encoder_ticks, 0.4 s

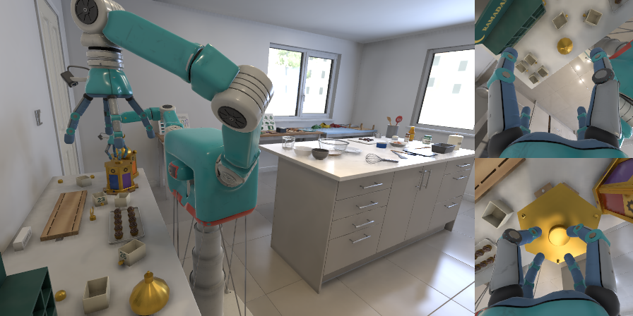R joints 92 125 -97 109 -76 83 -9, 272 -602 200, 0 -1 -100, -99 -15 0, 54, tips 0 -33 124, 34 0 123, 0 34 124, -32 0 123. L joints 138 77 -95 88 -50 113 -47, 378 317 483, 0 0 -100, 0 -100 0, 126, tips 0 73 123, 73 0 123, 0 -73 123, -73 0 123. Torso joints 417. Base. Camera 433 845 577, -54 -80 -27, -83 55 4
3099,3469,940,3286,1188,2994,1949,54,0,-33,124,34,0,123,0,34,124,-32,0,123,3613,2921,967,3048,1476,3339,1514,126,0,73,123,73,0,123,0,-73,123,-73,0,123,417,0,0,2048

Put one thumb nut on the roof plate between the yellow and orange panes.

3122,3423,1039,3355,1222,3072,2090,55,0,-35,124,34,0,123,0,35,124,-33,0,123,3613,2921,967,3048,1476,3339,1514,126,0,73,123,73,0,123,0,-73,123,-73,0,123,417,0,0,2048
